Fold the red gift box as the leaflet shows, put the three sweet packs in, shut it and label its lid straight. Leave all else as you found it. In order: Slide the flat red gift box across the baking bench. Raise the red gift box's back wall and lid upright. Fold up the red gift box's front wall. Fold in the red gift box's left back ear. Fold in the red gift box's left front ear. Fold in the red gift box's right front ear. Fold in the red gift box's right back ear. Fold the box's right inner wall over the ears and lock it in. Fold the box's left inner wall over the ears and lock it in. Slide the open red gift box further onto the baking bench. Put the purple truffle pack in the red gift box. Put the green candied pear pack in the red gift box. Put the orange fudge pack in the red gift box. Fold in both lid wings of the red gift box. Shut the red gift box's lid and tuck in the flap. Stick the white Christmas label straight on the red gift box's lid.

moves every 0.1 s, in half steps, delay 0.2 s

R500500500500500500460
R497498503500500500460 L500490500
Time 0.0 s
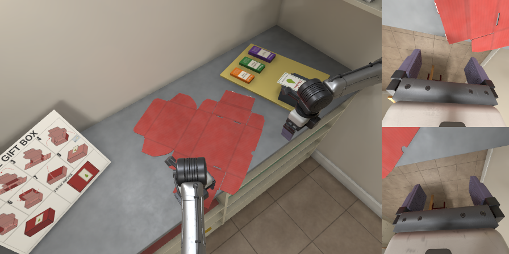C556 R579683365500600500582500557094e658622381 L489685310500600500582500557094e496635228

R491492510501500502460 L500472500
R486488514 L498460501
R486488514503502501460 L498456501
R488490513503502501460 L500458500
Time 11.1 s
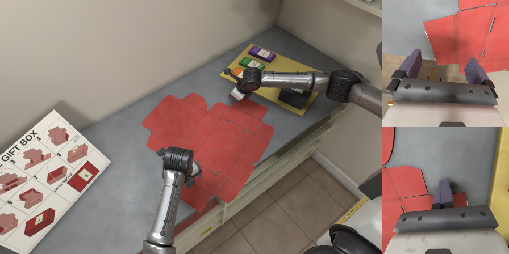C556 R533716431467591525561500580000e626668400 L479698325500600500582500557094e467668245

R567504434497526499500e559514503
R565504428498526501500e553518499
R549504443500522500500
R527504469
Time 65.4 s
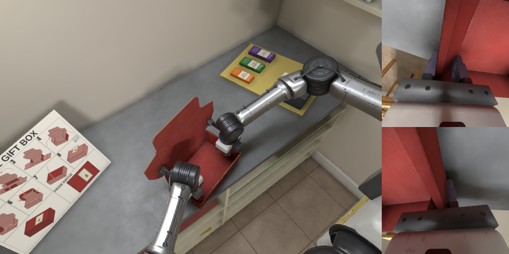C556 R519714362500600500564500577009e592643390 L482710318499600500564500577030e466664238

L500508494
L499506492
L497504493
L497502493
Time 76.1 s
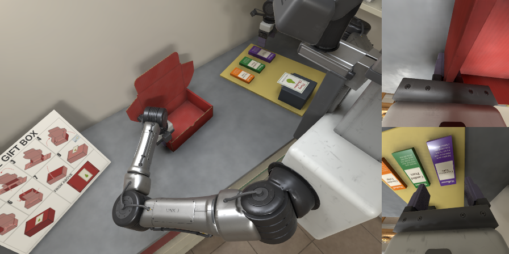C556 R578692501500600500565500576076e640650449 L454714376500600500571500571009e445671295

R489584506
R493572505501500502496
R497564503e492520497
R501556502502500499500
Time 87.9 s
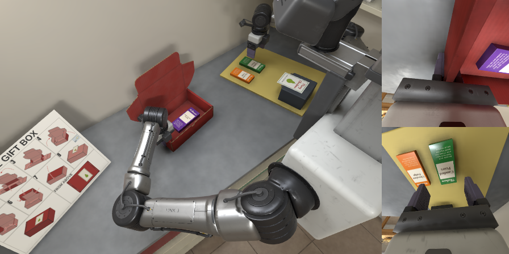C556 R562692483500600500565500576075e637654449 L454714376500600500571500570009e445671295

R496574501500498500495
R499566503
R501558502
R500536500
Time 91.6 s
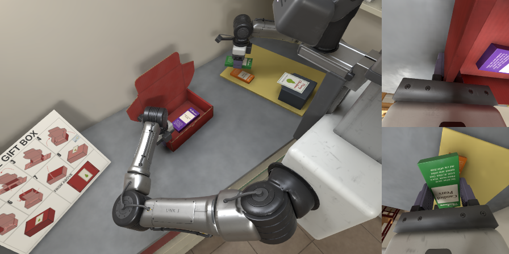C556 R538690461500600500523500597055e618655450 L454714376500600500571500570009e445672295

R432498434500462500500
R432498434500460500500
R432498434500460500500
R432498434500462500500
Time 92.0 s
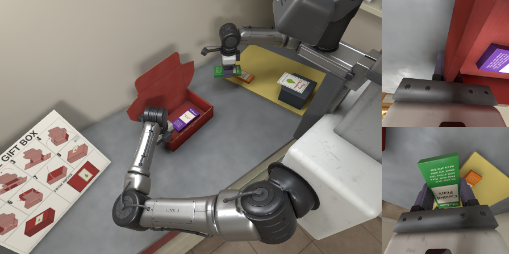C556 R524689448500600500496500600055e605655449 L454714376500600500571500570009e445672295

R432498434500462500500
R430500434500462500500
R428500433500466500500
R427502431501468502500
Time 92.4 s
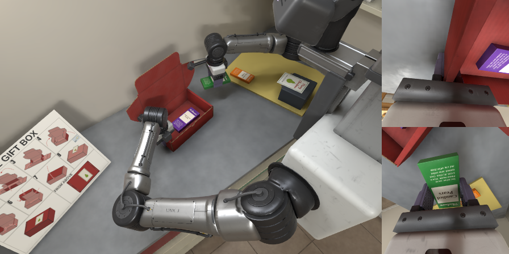C556 R510689434500600500468500595055e590655445 L454714376500600500571500570009e445672295

R424504428501470502500e422492459
R424508430500472500500e420490453
R420510430498474501500e422494446
R423516431498478501500e424498441
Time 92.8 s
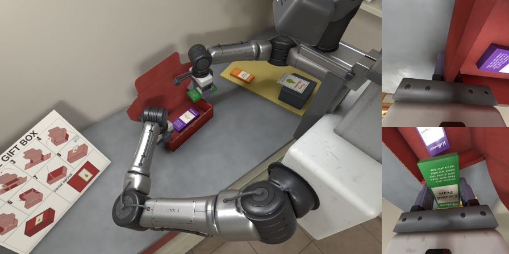C556 R494690420500600501446500584055e574655437 L454714376500600500571500570009e445672295

R436530443501482502500
R452550458501486502500
R474572478
R490586491500498500500
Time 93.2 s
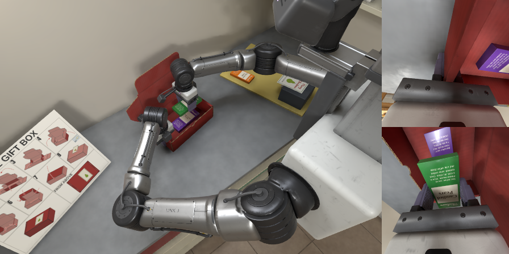C556 R479693406500600500433500574055e558654426 L454714376500600500571500570009e445672295

R500574500
R503552501
R501526502
hold
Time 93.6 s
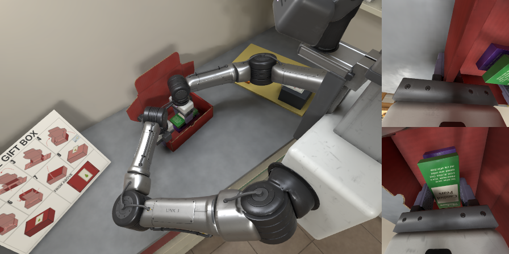C556 R475709403500600500431500572055e555661420 L454714376500600500571500571009e445672295

hold
hold
R500500500
hold
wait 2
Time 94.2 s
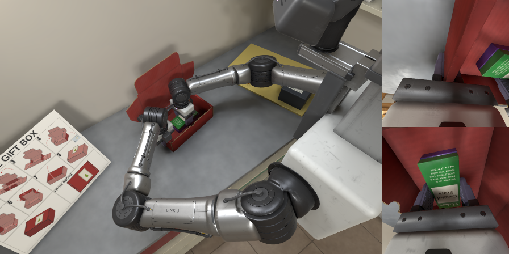C556 R475711403500600500431500572055e555663420 L454714376500600500571500570009e445672295

R500500500
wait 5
R500500500500500500514
hold
hold
hold
hold
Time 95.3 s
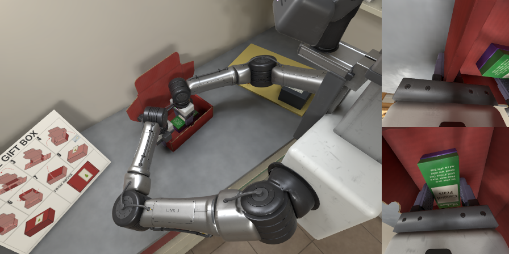C556 R475711403500600500431500572064e556663420 L454714376500600500571500570009e445672295

hold
R500490500
R500458500
R503424503
R511414513500504500500
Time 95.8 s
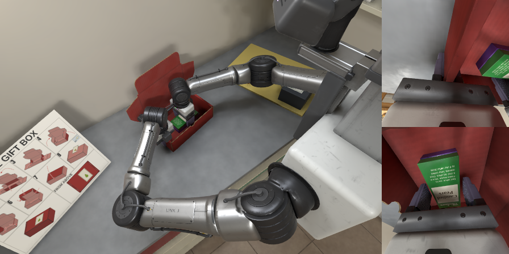C556 R475711403500600500431500572069e556663420 L454714376500600500571500570009e445672295

R526424522500510500503
R546446538500518500500
R561466549499526498505
R574482560499532498500
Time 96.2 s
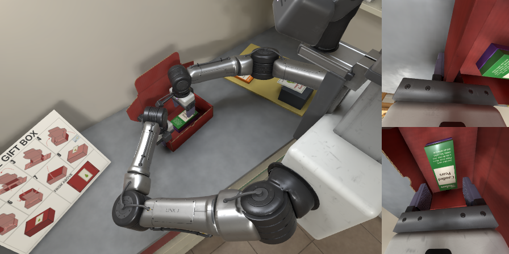C556 R478695405499600500433500574069e557656425 L454714376500600500571500570009e445672295

R577490563500534500503e576502555
R575492563500534500500
R572494560499534498500
R566498556499536498500
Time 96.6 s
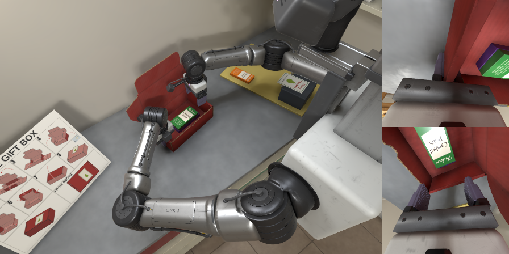C556 R494690418499600500453499588075e575656438 L454714376500600500571500570009e445672295

R564500555500536500500
R558502553500536500500
R556502552499536498500
R555502550499538498500
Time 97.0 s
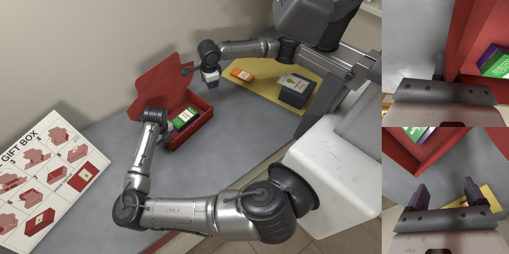C556 R508689430499600500476500597075e589657444 L454714376500600500571500570009e445672295

R555504550500538500500
R554506548500538500500
R553504549500538500500e556498513
R553502550500536500500e558494512
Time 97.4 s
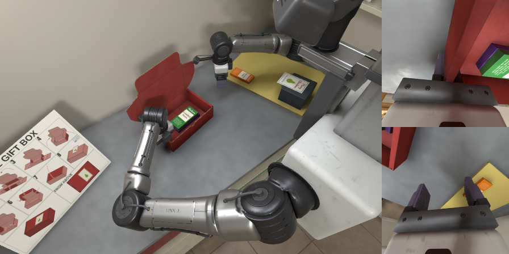C556 R518690439500600500500500600075e598658446 L454714376500600500571500570009e445672295

R553504550500536500500
R554504548500538500500
R554504548500538500500
R553502550500538500500
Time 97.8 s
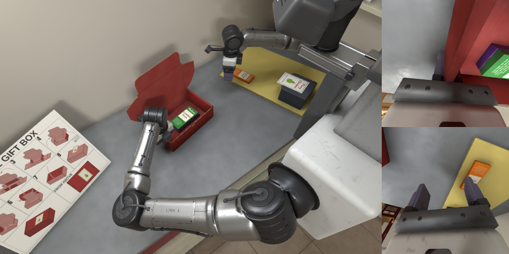C556 R531691450500600500530500595075e613658449 L454714376500600500571500570009e445672295

R553504550500536500500
R555504550500538500500
R551504545499534498500
R530502527499520498500
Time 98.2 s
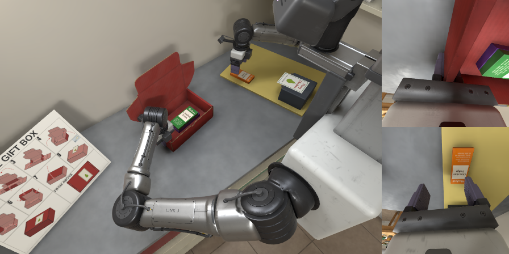C556 R541691459500600500552500586075e621658449 L454714376500600500571500570009e445672295

R510500509
hold
R500500500502500499500
hold
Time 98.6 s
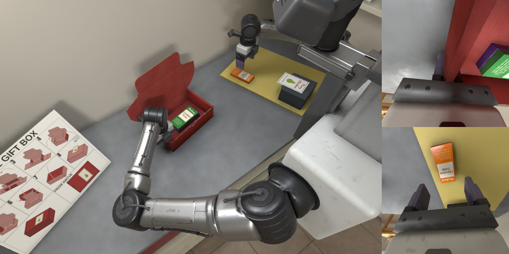C556 R548692465500600499565500576075e627658449 L454714376500600500571500570009e445672295

hold
R497536503
R493570505500498500495
R495584504
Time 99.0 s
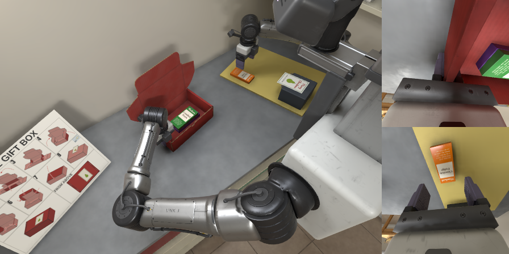C556 R548692465500600500565500576075e627658449 L454714376500600500571500570009e445672295

R497572503501500502491
R499566503e500520494
R498556501500500500500
R500534500
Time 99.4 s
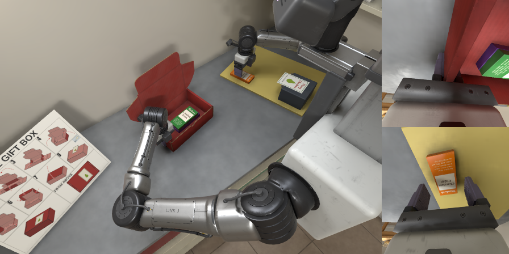C556 R547708466500600500564500577075e626665447 L454714376500600500571500570009e445672295

hold
hold
R498498501500500500460
R498498501500500500460
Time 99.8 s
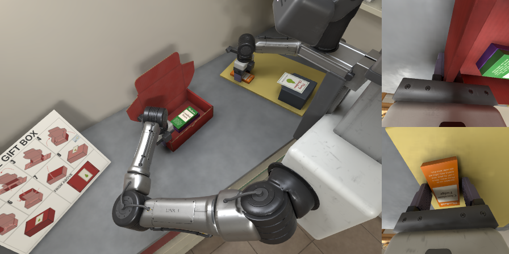C556 R547714466500600500564500577066e626666447 L454714376500600500571500570009e445672295

R500500500500500500460
R500500500500500500490
R500500500500500500490
R500500500500500500490
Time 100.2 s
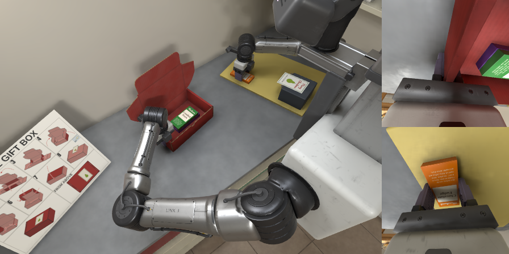C556 R547714466500600500564500577051e626666447 L454714376500600500571500570009e445672295

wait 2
R500494500
R500468500
R500440500
R499424503
R498422501
R500422500
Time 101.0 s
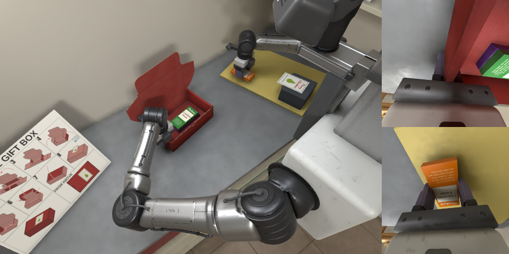C556 R547708466500600500564500577051e626664447 L454714376500600500571500570009e445672295

R500426500
R500454500
R500482500
hold
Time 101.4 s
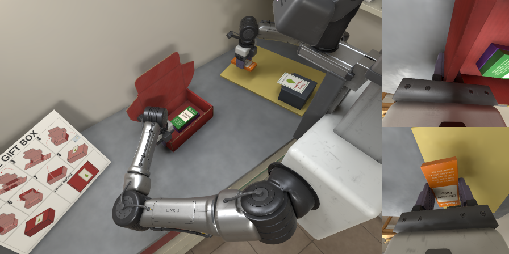C556 R547692466500600500564500577051e626658449 L454714376500600500571500570009e445672295

hold
R478498481500484500500
R455498459500468500500
R442498447500462500500
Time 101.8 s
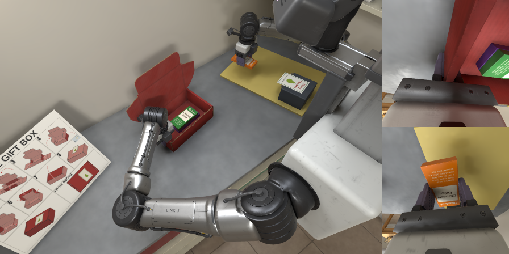C556 R547690466500600500564500577051e626657449 L454714376500600500571500570009e445672295

R442498449500462500500e451496499
R444498448500462500500
R444498448500462500500
R443498447500460500500
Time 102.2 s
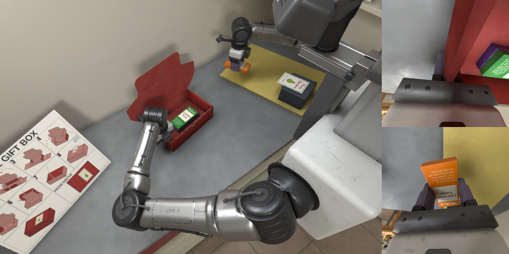C556 R535690456501600500540500591051e614657449 L454714376500600500571500570009e445672295

R444498448500460500500
R444496448498462501500
R447496450498462501500
R447498450501462502500
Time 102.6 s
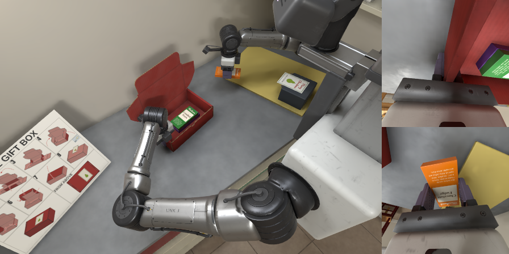C556 R525689446501600500517500599051e605658448 L454714376500600500571500570009e445672295

R444498448501462502500
R443498447500462500500
R442498447500462500500
R439500446500462500500
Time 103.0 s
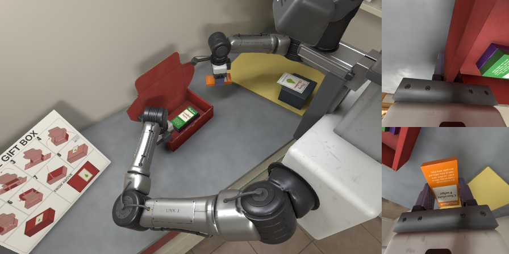C556 R513689436500600500489500599051e593658445 L454714376500600500571500570009e445672295

R436502443500464500500
R432504440500464500500e430488467
R427506438501464502500
R422506435501466502500
